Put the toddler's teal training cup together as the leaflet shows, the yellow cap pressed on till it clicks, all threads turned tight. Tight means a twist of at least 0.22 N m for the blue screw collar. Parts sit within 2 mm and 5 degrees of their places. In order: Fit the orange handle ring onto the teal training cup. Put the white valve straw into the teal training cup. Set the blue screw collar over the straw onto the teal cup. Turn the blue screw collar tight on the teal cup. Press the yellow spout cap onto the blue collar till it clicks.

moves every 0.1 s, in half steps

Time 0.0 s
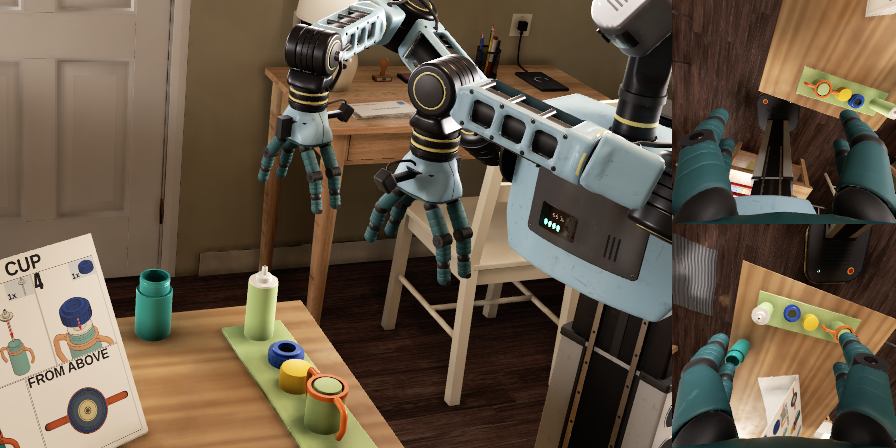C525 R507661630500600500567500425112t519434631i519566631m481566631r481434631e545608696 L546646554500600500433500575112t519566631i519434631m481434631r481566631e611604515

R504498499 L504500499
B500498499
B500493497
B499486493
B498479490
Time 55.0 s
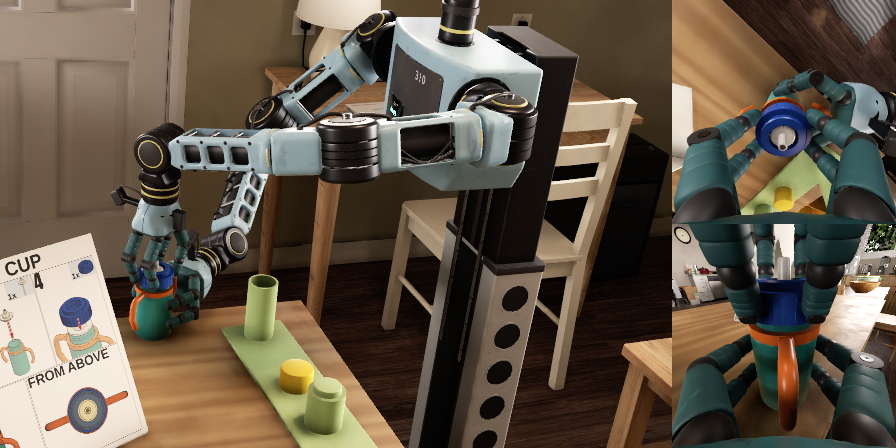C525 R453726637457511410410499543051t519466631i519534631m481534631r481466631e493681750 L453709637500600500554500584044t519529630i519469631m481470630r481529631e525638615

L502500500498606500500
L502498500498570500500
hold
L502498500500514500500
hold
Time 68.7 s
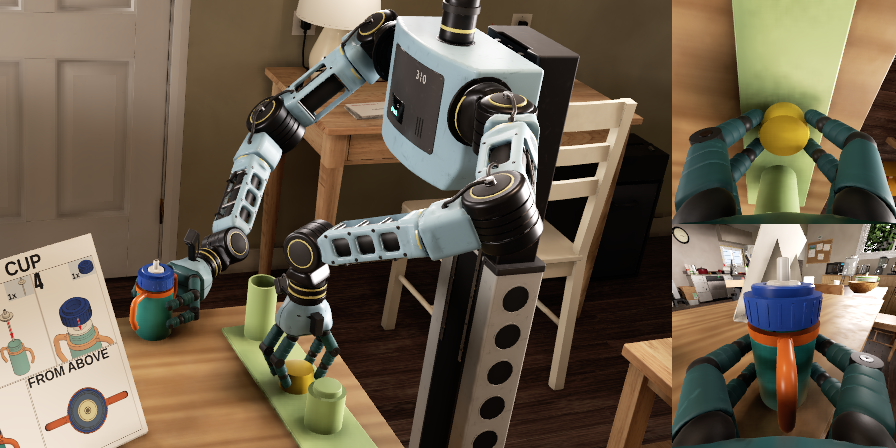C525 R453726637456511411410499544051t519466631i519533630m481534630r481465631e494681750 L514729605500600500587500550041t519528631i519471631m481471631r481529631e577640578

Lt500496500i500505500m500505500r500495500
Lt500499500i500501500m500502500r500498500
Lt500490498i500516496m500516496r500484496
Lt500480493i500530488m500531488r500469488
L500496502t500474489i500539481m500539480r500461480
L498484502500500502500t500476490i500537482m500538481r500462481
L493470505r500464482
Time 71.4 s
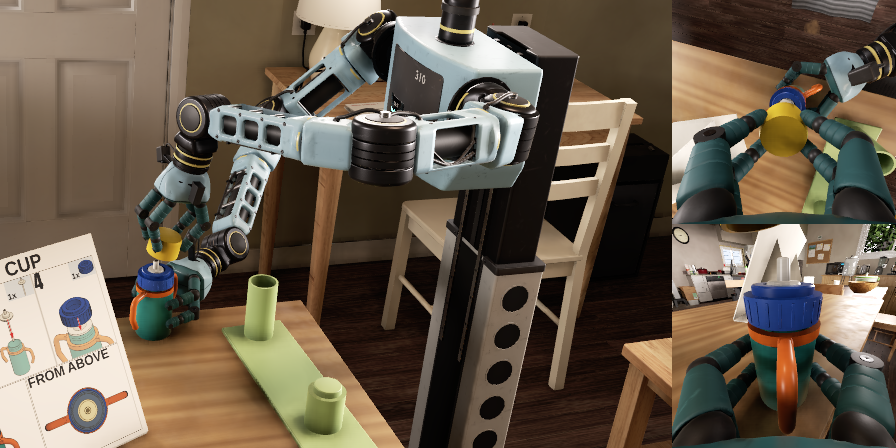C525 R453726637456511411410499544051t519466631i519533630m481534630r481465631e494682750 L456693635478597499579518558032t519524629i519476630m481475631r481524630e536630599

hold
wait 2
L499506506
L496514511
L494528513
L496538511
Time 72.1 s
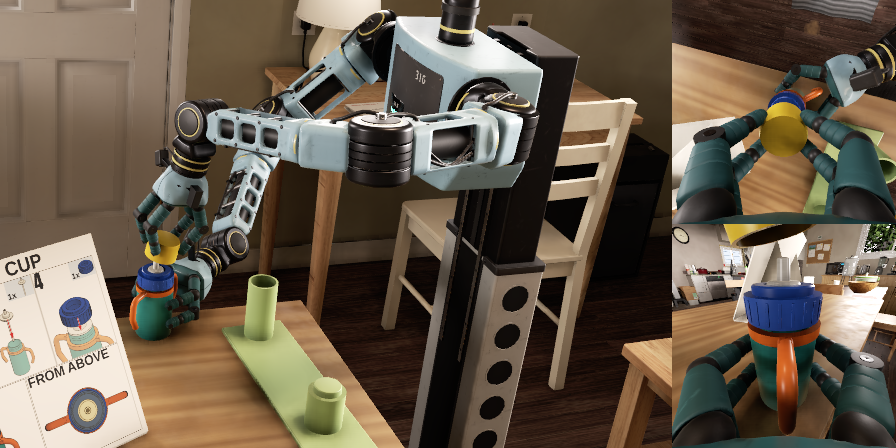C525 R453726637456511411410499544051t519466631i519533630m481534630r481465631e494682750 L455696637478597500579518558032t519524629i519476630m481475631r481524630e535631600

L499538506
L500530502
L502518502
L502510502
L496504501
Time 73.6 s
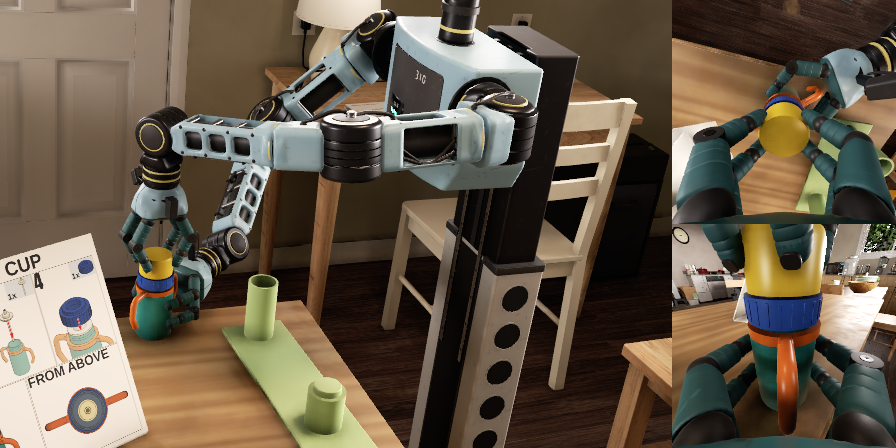C525 R453726637456511411410499544051t519466631i519533630m481534630r481465631e494682750 L453703637499600500582501558033t519525630i519475630m481475631r481525630e525636613

L504516501
L504520501
L504522499
L504524499
hold
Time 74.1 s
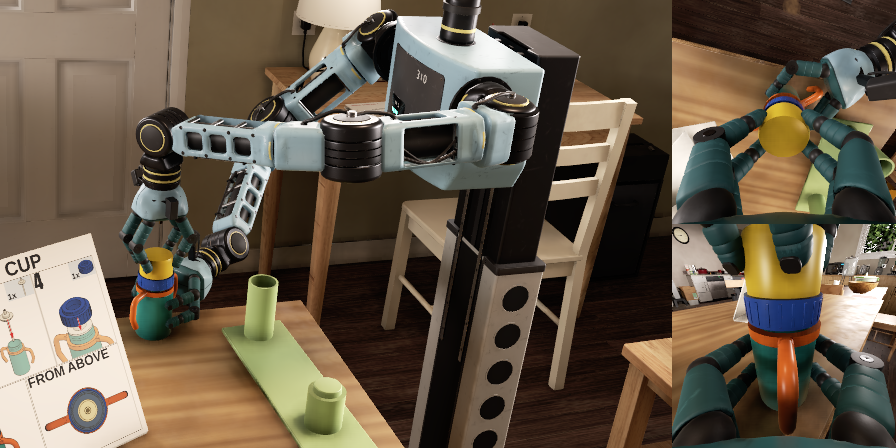C525 R453726637456511411410499544051t519466631i519533630m481534630r481465631e494682750 L453703637499600500582501558033t519525630i519475630m481475631r481525630e525637614

hold
hold
hold
R500500500
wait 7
Rt500517497i500472492m500471491r500530491 L502510500t500483494i500527489m500527489r500473489
R502498500t500505500i500492499m500491499r500509499 L502498500t500495499i500508498m500508498r500492498
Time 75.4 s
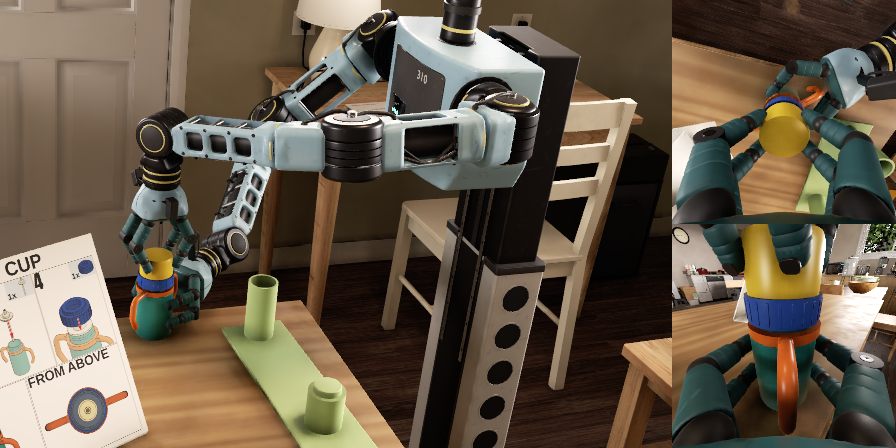C525 R453726637456511411410499544051t519466631i519533630m481534630r481465631e494682750 L453703637499600500582501558034t519525630i519475630m481475631r481525630e525637614

Rt500499500i500501500m500501500r500499500 L502486500t500501500i500499500m500499500r500501500
R502498502t500497500i500503500m500503500r500497500 L504470501t500503500i500497500m500497500r500503500
R509494515t500495500i500505500m500505500r500495500 L504444501t500505500i500495500m500495500r500505500
R518492531t500486500i500514500m500513500r500486500 L504420501t499515501i500485500m500485500r500515500
R532484559t500489500i500512500m500511500r500489500 L504410501t499514501r500514500
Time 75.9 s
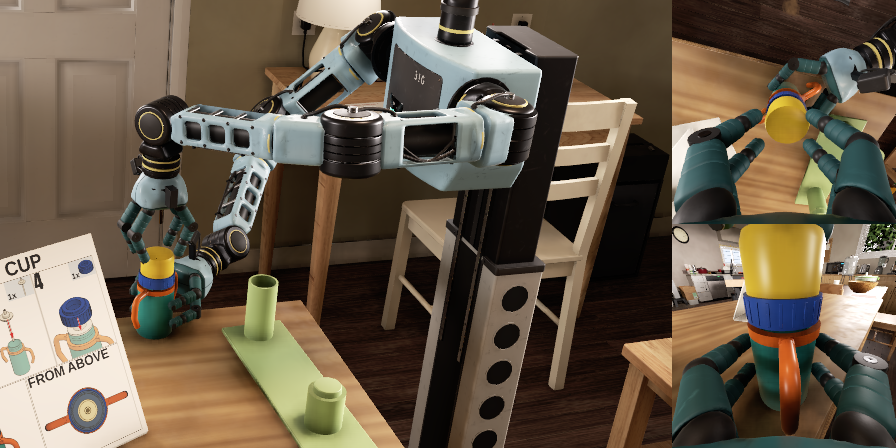C525 R453726639456511411410499544066t519458631i519540631m481541631r481458631e494682753 L453696637500600500582500558049t519533630i519467631m481467631r481532631e526633613

R543482581i500508500r500494500 L502414502t499509500i500491500m500491500r500509500
R547480593t500499500m500503500 L502430502t500502500i500497500m500497500
R546480591e506484595 L502448502
R539482574 L502468500
R531486555
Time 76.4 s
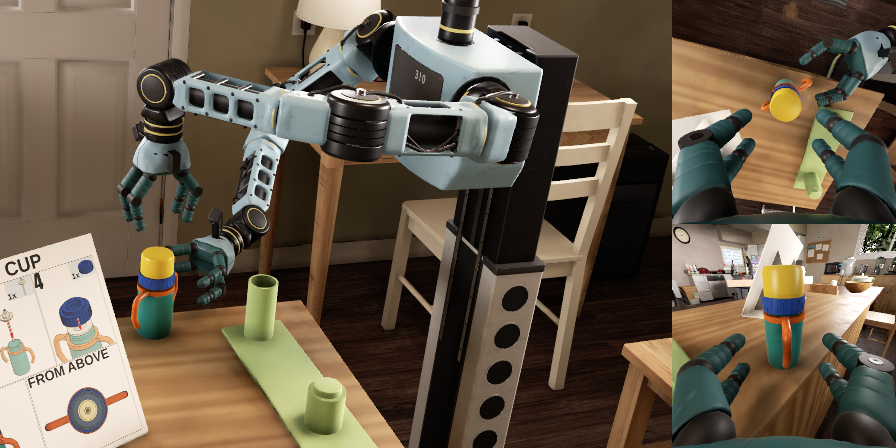C525 R461723654456511411410499544080t519452631i519548631m481548631r481452631e495680771 L453683637500600500582500558066t519541631i519459631m481459631r481541631e526627613

R519490533
hold
R505498505
hold
hold
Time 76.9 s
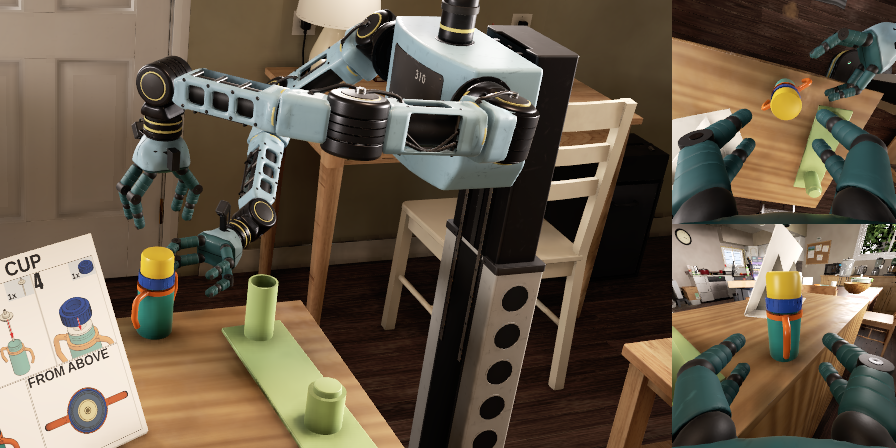C525 R464721660456511411410499544080t519452631i519548631m481548631r481452631e496679776 L452682637500600500582500558066t519541631i519459631m481459631r481541631e526627613

hold
hold
hold
hold
hold
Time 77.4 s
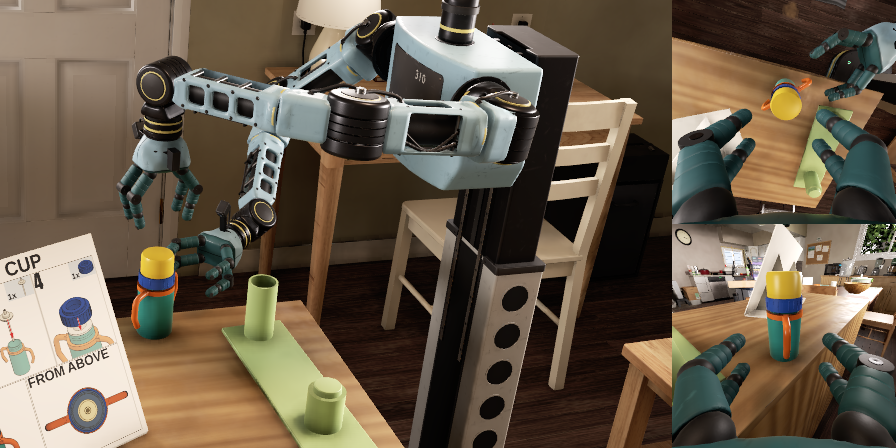C525 R464721660456511411410499544080t519452631i519548631m481548631r481452631e496679776 L452682637500600500582500558066t519541631i519459631m481459631r481541631e526627613

done
